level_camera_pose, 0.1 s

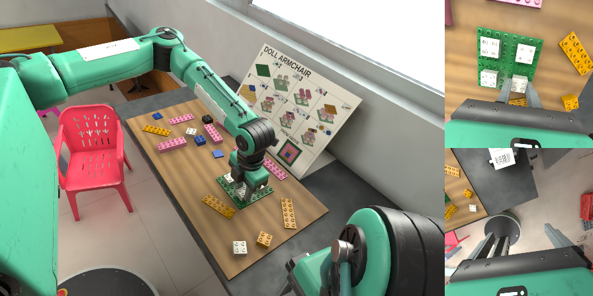R 138 375 71, 0 100 0, 39 0 -92, 110. L 108 601 458, 1 100 1, 55 0 -84, 31. Base. Camera 642, 5 69 72, 100 -8 0
R534594268500600500539500408110 L527650365501600501555500416031 B500500500

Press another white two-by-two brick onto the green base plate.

L527650364501600501555500416021
